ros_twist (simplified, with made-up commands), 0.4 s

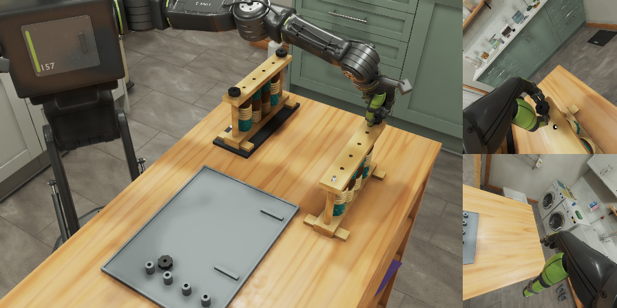R 580 -180 341, 0 0 -100, 100 0 0, 96, tips 15 -12 123, 21 106 124, 4 106 125, -13 107 122, -28 104 102. L 488 683 182, 0 0 -100, 46 -89 0, 32, tips 16 -23 125, 23 -70 125, 6 -70 125, -10 -40 66, -21 -39 59. Base. Camera 1302 27 938, -71 24 -66, 34 94 -2

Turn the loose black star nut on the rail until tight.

right_twist: {linear: {x: 0.000, y: 0.000, z: 0.000}, angular: {x: 0.00, y: 0.00, z: 0.00}}
right_gripper: {position: 0.096}
right_thumb: {thumb_x: 0.000, thumb_y: 0.000, thumb_z: 0.000}
right_index: {index_x: 0.000, index_y: 0.000, index_z: 0.000}
right_middle: {middle_x: 0.000, middle_y: 0.000, middle_z: 0.000}
right_ring: {ring_x: 0.000, ring_y: 0.000, ring_z: 0.000}
right_little: {little_x: 0.000, little_y: 0.000, little_z: 0.000}
left_twist: {linear: {x: -0.001, y: 0.000, z: -0.002}, angular: {x: 0.00, y: 0.00, z: -0.07}}
left_gripper: {position: 0.027}
left_thumb: {thumb_x: -0.002, thumb_y: 0.006, thumb_z: 0.000}
left_index: {index_x: 0.000, index_y: 0.015, index_z: 0.000}
left_middle: {middle_x: 0.000, middle_y: -0.002, middle_z: 0.001}
left_ring: {ring_x: 0.000, ring_y: 0.000, ring_z: 0.000}
left_little: {little_x: 0.000, little_y: 0.000, little_z: 0.000}
cmd_vel: {linear: {x: 0.000, y: 0.000}, angular: {z: 0.000}}
